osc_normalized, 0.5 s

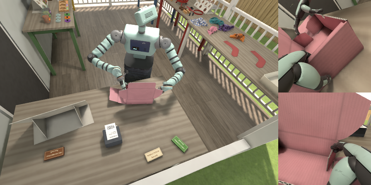R 498 -37 862, -1 64 -76, 100 5 4, 81, tips 13 -31 89, 18 110 90, 4 111 90. L 507 186 823, 0 -1 -100, -21 98 0, 4, tips 13 -40 102, 17 -56 104, 4 -57 104. Base. Camera 1263 75 1839, -61 -2 -79, -12 99 7

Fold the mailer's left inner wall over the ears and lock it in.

[0.000, 0.000, 0.000, 0.000, 0.000, 0.000, -1.00, 0.000, 0.000, 0.000, 0.000, 0.000, 0.000, -0.004, -0.004, 0.008, 0.005, -0.002, 0.033, 0.000, 0.000, 0.000, 1.00, 0.000, 0.000, 0.000, 0.000, 0.000, 0.000, 0.000, 0.000, 0.000, 0.000, 0.000, 0.000]
